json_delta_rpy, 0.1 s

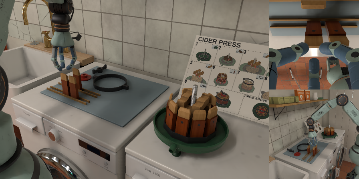R 436 256 152, -11 -1 -99, -49 -87 6, 21, tips 0 -18 147, 16 9 147, -16 9 147. Base. Camera -161 -502 523, 74 49 -46, 55 -83 1

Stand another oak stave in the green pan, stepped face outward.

{"arm": {"position": {"x": -0.2, "y": -0.1, "z": -0.7}}}
